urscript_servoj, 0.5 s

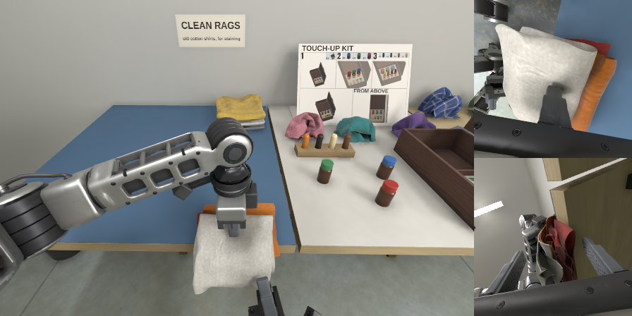R joints 25 13 -90 54 -123 -104 40, 376 -46 29, 51 24 82, 85 0 -53, 88. L joints 69 14 -72 92 69 -101 -18, 431 7 82, 1 -3 -100, 100 0 1, 0. Torso joints 343. Base. Head 0 35. Camera 128 0 473, 82 0 -57, 0 -100 0
servoj([0.4297, 0.2302, -1.5695, 0.9443, -2.1541, -1.8145, 0.7064]) # right
rq_move(50) # right
servoj([1.1992, 0.2465, -1.2557, 1.6027, 1.2124, -1.7583, -0.3085]) # left
rq_move(255) # left
set_torso([0.343])
set_base([0.000, 0.000, 0.0000])
set_head([0.0017, 0.6114])

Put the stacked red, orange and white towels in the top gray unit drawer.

servoj([0.4155, 0.2650, -1.5782, 1.0751, -2.1656, -1.7674, 0.6218]) # right
rq_move(95) # right
servoj([1.1963, 0.2466, -1.2580, 1.6010, 1.2118, -1.7560, -0.3102]) # left
